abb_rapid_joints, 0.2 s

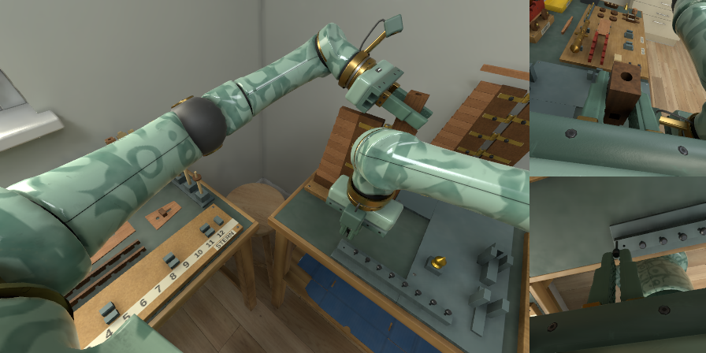R joints 99 11 -94 95 115 -104 -51, 483 5 72, 6 -1 -100, -22 -98 0, 7. L joints 91 12 -57 50 -80 94 -97, 619 -30 276, -20 -93 -32, -98 21 0, 22. Torso joints 236. Base. Camera 183 39 483, 61 34 -71, 48 -88 0
T_ROB_R: MoveAbsJ [98.9,11.3,-93.9,94.6,115.1,-103.7,-51.2], vmax, fine, tool0;
T_ROB_R: g_MoveTo 7.1;
T_ROB_L: MoveAbsJ [91.1,12.3,-56.6,50.4,-80.4,93.5,-97.1], vmax, fine, tool0;
T_ROB_L: g_MoveTo 22.0;
Set_torso [235.8];
Set_base [0.0,0.0,0.0];

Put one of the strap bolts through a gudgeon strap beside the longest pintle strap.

T_ROB_R: MoveAbsJ [100.6,8.5,-98.4,99.1,101.6,-103.8,-42.5], vmax, fine, tool0;
T_ROB_R: g_MoveTo 0.4;
T_ROB_L: MoveAbsJ [91.1,12.6,-56.5,50.9,-80.4,93.3,-96.5], vmax, fine, tool0;
T_ROB_L: g_MoveTo 19.9;
